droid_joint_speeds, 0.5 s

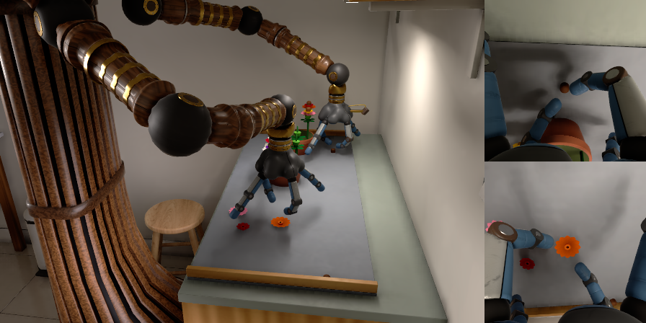R joints 44 73 -109 113 -114 80 -53, 565 -128 904, 0 0 -100, 60 -80 0, 57, tips 0 -38 169, 145 0 158, 0 38 169, -146 0 158. L joints 50 81 -114 77 -94 65 -14, 743 403 877, 0 0 -100, 72 -70 0, 26, tips 0 23 163, 144 0 159, 0 -23 163, -145 0 159. Torso joints 446. Base. Camera 631 -1174 1511, -15 90 -41, 99 15 -3

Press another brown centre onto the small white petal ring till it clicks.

[0.04, -0.04, -0.07, -0.06, -0.05, -0.07, -0.06, 0.71, 0.000, 0.000, 0.000, 0.000, 0.000, 0.000, 0.000, 0.000, 0.000, 0.000, 0.000, 0.000, 0.00, 0.00, 0.00, 0.00, 0.00, 0.00, 0.00, 0.87, 0.000, 0.000, 0.000, 0.000, 0.000, 0.000, 0.000, 0.000, 0.000, 0.000, 0.000, 0.000, -0.002, 0.000, 0.000, 0.000]
